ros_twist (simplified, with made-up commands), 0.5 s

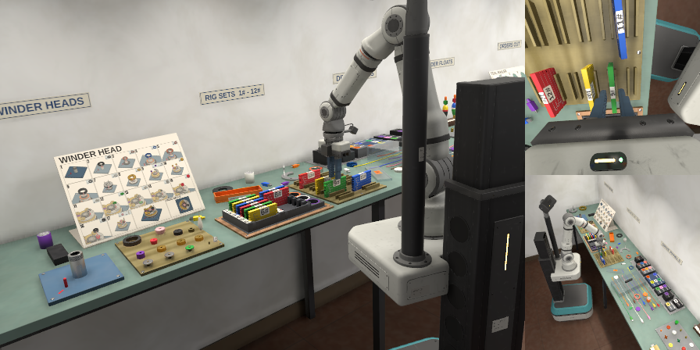R 405 120 72, 0 0 -100, -95 -30 0, 21. Base. Camera -875 728 509, 93 -25 -28, -29 -95 -8

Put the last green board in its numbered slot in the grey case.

twist: {linear: {x: 0.001, y: 0.000, z: -0.041}, angular: {x: 0.00, y: 0.00, z: 0.00}}
gripper: {position: 0.021}
cmd_vel: {linear: {x: 0.000, y: 0.000}, angular: {z: 0.000}}
